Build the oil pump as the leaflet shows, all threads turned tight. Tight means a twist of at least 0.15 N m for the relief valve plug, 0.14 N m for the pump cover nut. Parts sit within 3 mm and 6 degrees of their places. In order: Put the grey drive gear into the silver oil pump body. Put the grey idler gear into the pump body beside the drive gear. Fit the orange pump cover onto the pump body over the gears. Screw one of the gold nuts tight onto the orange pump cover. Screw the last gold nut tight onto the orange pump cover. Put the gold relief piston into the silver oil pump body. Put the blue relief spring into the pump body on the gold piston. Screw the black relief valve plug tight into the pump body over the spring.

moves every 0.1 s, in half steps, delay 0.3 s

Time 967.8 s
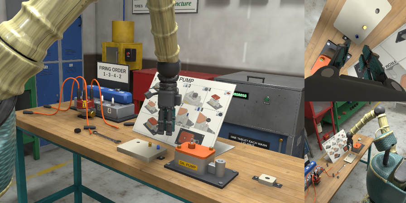C514 R513589509501600500509500600036e493447427

R486506511500480502500
R494502503500492502500
hold
hold
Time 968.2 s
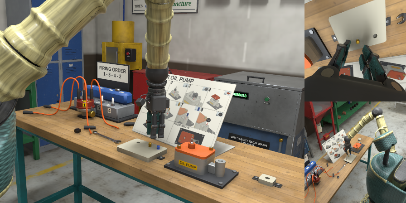C514 R505594515500600501466499594036e497452429

R498504500500500500486
R498514500
R498530500
R498538500
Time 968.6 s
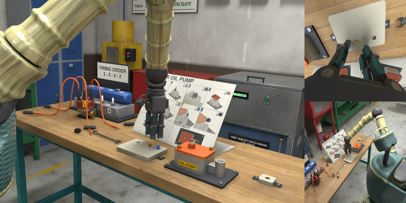C514 R505594516500600501464499593036e498452429

R498532498
R498518500
R498506500
hold
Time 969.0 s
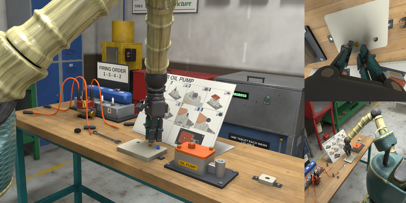C514 R504601516500600501463499593022e499455434

R500500500
R500500500500500500487
hold
hold
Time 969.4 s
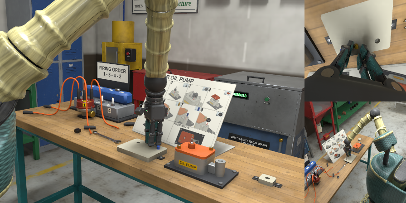C514 R504602516500600501463499593022e499455435

hold
hold
R500500500500500500497
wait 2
R500494500e505500491
R502484498
R509460490
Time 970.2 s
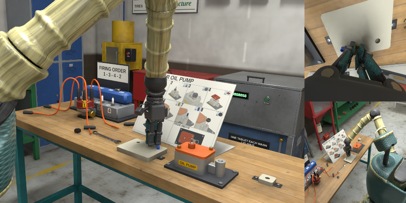C514 R504603515500600501463499593011e499455435

R523436478
R546420458e500482405
R567414440e504488382
R581418427e503494378
